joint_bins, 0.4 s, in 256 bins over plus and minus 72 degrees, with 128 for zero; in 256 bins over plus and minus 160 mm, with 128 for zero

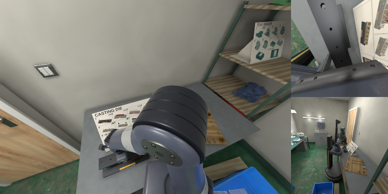R joints -72 28 113 0 39 -47, 164 320 123, 0 0 -100, 87 49 0, 56. Torso joints 537. Base. Head 9 45. Camera 20 168 765, 70 11 -71, 16 -99 0

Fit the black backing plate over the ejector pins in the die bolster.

128 129 128 128 127 128 106 128 128 128 128 128 128
